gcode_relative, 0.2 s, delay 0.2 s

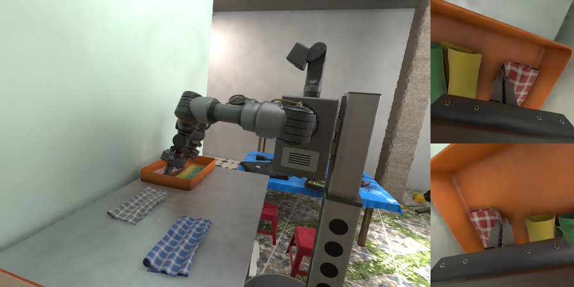R 693 -124 24, 36 5 -93, -92 -13 -36, 4. L 668 66 25, 36 5 -93, 93 12 36, 3. Base. Camera -1 984 452, 40 -89 -21, -90 -42 8

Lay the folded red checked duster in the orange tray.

T1 G91 G1 X-3.1 Y-0.7 Z-0.5 A0.0 B0.0 C0.0 S2.0
T2 G91 G1 X-4.0 Y-0.2 Z0.2 A0.0 B0.0 C0.0 S1.5
